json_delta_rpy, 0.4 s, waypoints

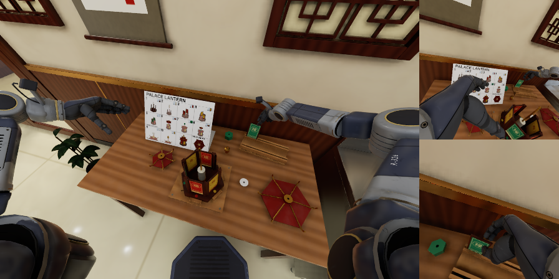R 696 -267 183, 13 27 -95, 90 -44 0, 17, tips 15 31 124, 23 63 125, 7 64 125, -10 40 66, -22 38 59. L 489 323 389, -11 -78 -62, -99 14 0, 96, tips 15 12 123, 21 -106 124, 4 -106 125, -13 -107 122, -28 -104 102. Base. Camera 111 1 738, 64 0 -77, 1 -100 0

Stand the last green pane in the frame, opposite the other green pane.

{"right": {"position": {"x": 19.8, "y": 6.4, "z": -28.4}, "rotation": {"roll": 0.3, "pitch": -0.1, "yaw": 2.4}, "thumb": {"thumb_x": -0.4, "thumb_y": -0.6, "thumb_z": 0.0}, "index": {"index_x": 0.0, "index_y": 0.1, "index_z": 0.0}, "middle": {"middle_x": -0.5, "middle_y": -0.3, "middle_z": 0.0}, "ring": {"ring_x": -0.1, "ring_y": 0.0, "ring_z": -0.2}, "little": {"little_x": 0.5, "little_y": 0.2, "little_z": -0.5}}, "left": {"position": {"x": 0.3, "y": 0.1, "z": -0.1}, "rotation": {"roll": 0.0, "pitch": -0.1, "yaw": 0.0}}, "base": {"forward": -0.1, "left": 0.0, "turn_left": 0.0}}
